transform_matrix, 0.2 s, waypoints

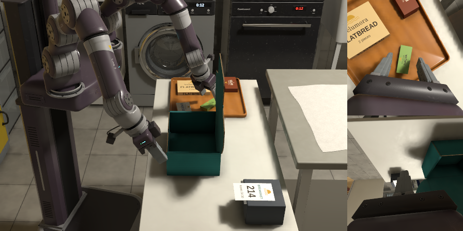R 464 -410 172, 46 20 -87, -39 92 0, 0. L 496 189 61, 22 40 -89, 89 -46 1, 65. Base. Camera 777 -1438 986, -22 82 -53, 97 26 0
right matrix: -0.799 -0.388 0.459 0.464 -0.335 0.922 0.196 -0.410 -0.499 0.003 -0.866 0.172; gripper: 0.000
left matrix: 0.402 0.890 0.216 0.496 0.794 -0.456 0.402 0.189 0.456 0.010 -0.890 0.061; gripper: 0.065
base: 0.000 0.000 0.000

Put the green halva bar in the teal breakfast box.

right matrix: -0.799 -0.388 0.459 0.464 -0.334 0.922 0.196 -0.410 -0.499 0.003 -0.866 0.172
left matrix: 0.402 0.890 0.218 0.498 0.794 -0.457 0.401 0.193 0.456 0.012 -0.890 0.040
